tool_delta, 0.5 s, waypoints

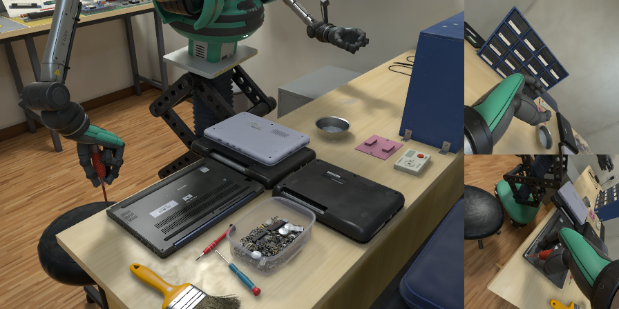R -284 488 728, -1 98 -19, 58 17 80, 10, tips 16 33 124, 24 58 125, 6 56 125, -10 43 56, -22 42 51. L 365 377 1313, -19 2 -98, -98 3 20, 42, tips 15 -18 124, 23 -75 126, 6 -75 125, -10 -40 66, -21 -39 60. Base. Camera 584, -1 51 86, 100 2 0

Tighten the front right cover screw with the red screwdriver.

R502500500488479373491t502516495i498490496m500498500r500500500l500500500 L500500500500500500501t500500500i500500500m500500500r500500500l500500500 B500500500
